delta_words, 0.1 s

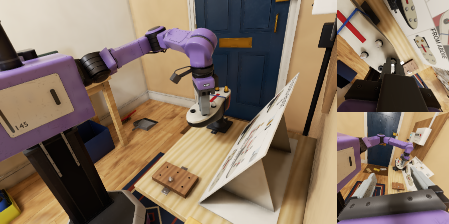R -362 120 295, 67 15 73, 71 -41 -57, 94. L 77 326 553, 0 100 0, 8 0 -100, 14. Camera 1293, -7 50 86, 99 14 0

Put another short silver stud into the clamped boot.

R right 0 L down 1 near 1 cw 16 close 4
